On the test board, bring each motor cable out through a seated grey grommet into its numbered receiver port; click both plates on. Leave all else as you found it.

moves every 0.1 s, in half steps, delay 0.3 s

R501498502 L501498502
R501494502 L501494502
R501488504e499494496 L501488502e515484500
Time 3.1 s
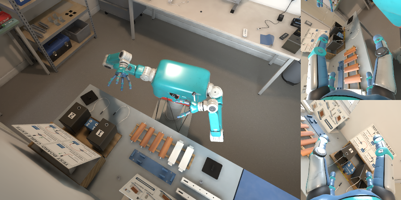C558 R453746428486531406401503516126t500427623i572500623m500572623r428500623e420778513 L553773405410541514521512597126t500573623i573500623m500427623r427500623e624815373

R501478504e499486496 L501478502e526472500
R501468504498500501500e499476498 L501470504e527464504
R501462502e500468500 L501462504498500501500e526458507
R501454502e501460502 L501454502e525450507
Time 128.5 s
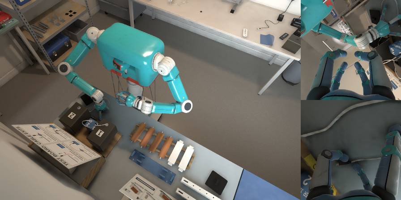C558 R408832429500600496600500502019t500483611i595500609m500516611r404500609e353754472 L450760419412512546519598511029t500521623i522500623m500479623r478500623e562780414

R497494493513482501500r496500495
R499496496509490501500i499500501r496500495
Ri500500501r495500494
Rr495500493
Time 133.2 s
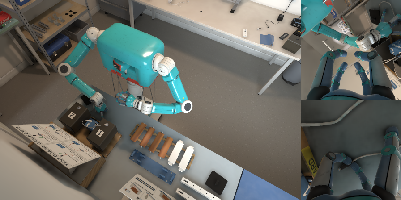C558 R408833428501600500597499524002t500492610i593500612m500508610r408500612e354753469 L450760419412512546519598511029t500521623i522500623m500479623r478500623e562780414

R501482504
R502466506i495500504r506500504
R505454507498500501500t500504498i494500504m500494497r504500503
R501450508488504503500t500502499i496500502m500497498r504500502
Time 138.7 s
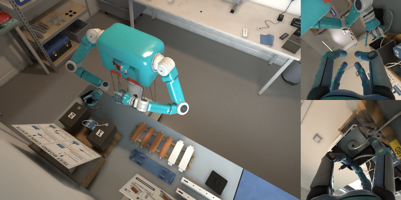C558 R384805428448497415585501448002t500492610i563500624m500507610r419500619e352775501 L443761423412512546519598511029t500521623i522500623m500479623r478500623e556782412

hold
Ri493500501
Ri493500501
Ri493500501
Ri493500501
Ri493500500
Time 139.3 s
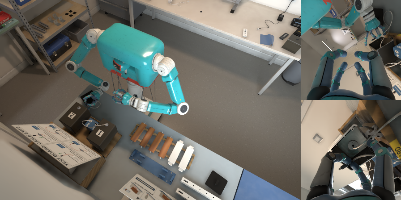C558 R384805428448497415585501448002t500492610i556500625m500507610r419500619e352775501 L443761423412512546519598511029t500521623i522500623m500479623r478500623e556782412

Ri493500500
hold
hold
Ri503500499
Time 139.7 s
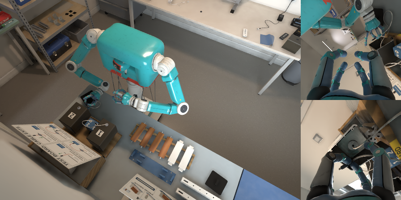C558 R384805428448497415585501448002t500492610i549500626m500507610r419500619e352775501 L443761423412512546519598511029t500521623i522500623m500479623r478500623e556782412

Ri503500499
hold
Ri503500499
Ri503500499
hold
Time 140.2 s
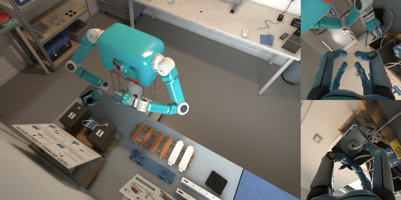C558 R384805428448497415585501448002t500492610i548500625m500507610r419500619e352775501 L443761423412512546519598511029t500521623i522500623m500479623r478500623e556782412

hold
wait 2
R493494481504500500500i501500499 L501498502500494504500
R482490462510500503500 L501498502501488508500
R479488454510500504500 L501498502504486509500
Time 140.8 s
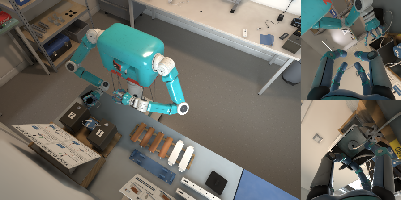C558 R384805428448497415585501448002t500492610i550500624m500507610r419500619e352775501 L443761423412512546519598511029t500521623i522500623m500479623r478500623e556782412

R482492460510500503500 L501498502503488507500
R482494466 L501498502501492504500
R484496470503500501500
R485496474
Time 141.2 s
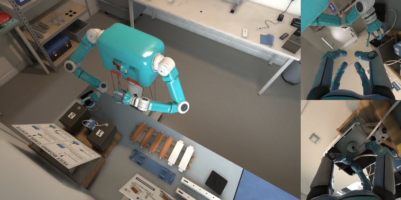C558 R381804421448501415585505448002t500492610i551500623m500507610r419500619e351773498 L443760423409507540514598513029t500521623i522500623m500479623r478500623e558784417

R486496476i502500500
R490492487i503500500
R496486495i504500500
R500482500i501500500
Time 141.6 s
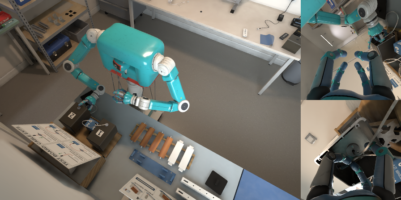C558 R377803414448503415585507448002t500492610i550500623m500507610r419500619e350770495 L443760423407505537511598514029t500521623i522500623m500479623r478500623e558785419

R500480500i499500500
R500478500493500499500
R502480499488500498500
R501484504487500499500
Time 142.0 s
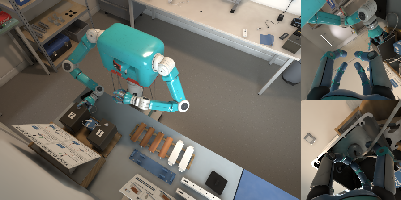C558 R376802413448503415585508448002t500492611i553500623m500507610r419500619e349769495 L443760423407505537511598514029t500521623i522500623m500479623r478500623e558785419

R501484508487498499500
R501486508489498500500
R501484504491500499500
R501482502492500501500
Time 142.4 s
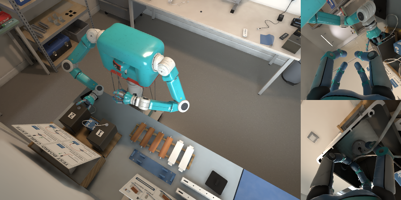C558 R376798413448498414585503448002t500492611i552500623m500508610r419500619e349769495 L443760423407505537511598514029t500521623i522500623m500479623r478500623e558785419

R501480502494500500500
Rm500494496
hold
hold
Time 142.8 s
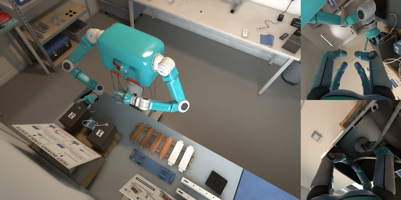C558 R377796414449492414586500449003t500492611i552500623m500509611r419500619e349770496 L443761423407505537511598514029t500521623i522500623m500479623r478500623e558785419

hold
hold
hold
R497506499
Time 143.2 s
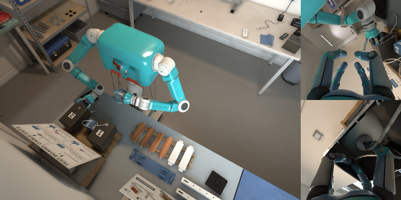C558 R377794414449491415586499448004t500492611i553500623m500509612r419500619e348769496 L443760423407505537511598514029t500521623i522500623m500479623r478500623e558785419

R498518501e505502496
R498528501500498500500
R501528502
R510520515502500499500
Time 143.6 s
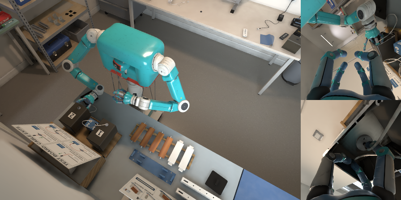C558 R377795414449490415586499448004t500492611i552500623m500509612r419500619e349770496 L443760423407505537511598514029t500521623i522500623m500479623r478500623e558785419

R518512527504500499500
R513506523
hold
hold
